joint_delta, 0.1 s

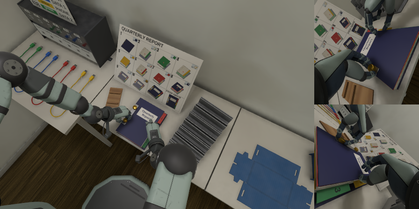R joints 88 -10 -1 89 -46 52 -52, 498 10 44, 35 29 -89, 69 56 46, 16, tips 13 26 103, 20 55 106, 5 55 105, -8 33 56. L joints 99 23 23 104 -2 29 -51, 477 138 44, -1 -1 -100, -90 44 0, 17, tips 12 -22 104, 20 -52 106, 5 -50 105, -9 -34 55. Torso joints 785. Base. Camera 306 -150 841, 36 22 -91, 48 -88 -2

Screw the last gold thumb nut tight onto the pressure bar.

R484500498485505497501525t500474502i500500500m500500500r500500500 L507498453463406381361497t501497499i500501500m500503500r500500500 T499 B500500500
